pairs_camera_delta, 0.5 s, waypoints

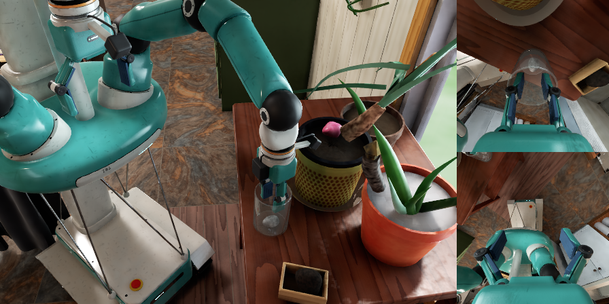R -205 -88 605, 1 74 67, -66 51 -55, 96. L 96 101 812, 2 74 67, 48 58 -66, 33. Camera 711, -2 -74 -67

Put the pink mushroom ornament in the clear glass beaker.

R: position x=+0 y=+0 z=+0 | L: position x=-6 y=-54 z=-36 rotation rx=-4.1 ry=-4.3 rz=-2.0
